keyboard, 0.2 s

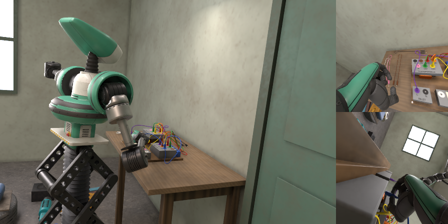R -119 466 1628, 41 33 85, -90 -2 44, 0, tips 17 36 105, 19 56 108, 7 45 63, -10 43 56, -22 42 51. L -284 271 1863, 25 95 -18, -58 0 -81, 10, tips 17 -29 106, 18 -65 108, 7 -43 74, -10 -40 66, -21 -39 60. Base. Camera 545, 2 16 99, 100 -9 0

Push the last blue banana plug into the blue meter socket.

R> f7 index -1 0 1
